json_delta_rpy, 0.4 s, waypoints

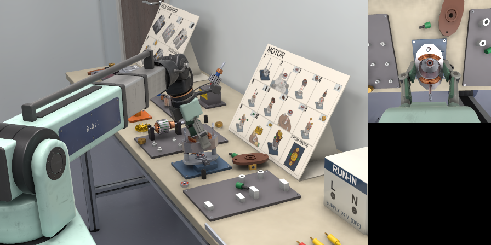R 591 450 75, 30 0 -95, -1 -100 0, 58. Base. Camera -27 -997 729, 34 87 -36, 92 -39 -6

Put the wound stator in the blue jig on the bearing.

{"arm": {"position": {"x": -0.9, "y": 0.5, "z": -5.9}, "grip": 0.50}, "base": {"forward": 0.0, "left": 0.2, "turn_left": 0.0}}
